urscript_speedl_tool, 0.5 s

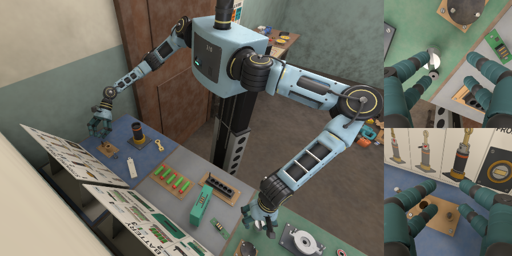R -462 713 690, -21 61 -76, -96 0 27, 28, tips 19 -22 131, 19 22 131, -19 23 131, -19 -22 131. L 243 714 273, -1 100 0, -100 -1 6, 45, tips 19 31 131, 19 -30 131, -19 -31 131, -19 30 131. Base. Camera 1675, 1 69 72, 100 -2 0

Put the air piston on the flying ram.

speedl(in_tool([0.000, 0.001, 0.001, 0.00, 0.00, 0.00]), a=5) # right
rq_move(193) # right
set_thumb([0.000, 0.000, 0.000]) # right
set_index([0.000, 0.000, 0.000]) # right
set_middle([0.000, 0.000, 0.000]) # right
set_ring([0.000, 0.000, 0.000]) # right
speedl(in_tool([-0.018, -0.022, 0.006, 0.00, 0.00, -0.05]), a=5) # left
rq_move(153) # left
set_thumb([0.000, 0.000, 0.000]) # left
set_index([0.000, 0.000, 0.000]) # left
set_middle([0.000, 0.000, 0.000]) # left
set_ring([0.000, 0.000, 0.000]) # left
set_base([0.000, 0.000, 0.000])
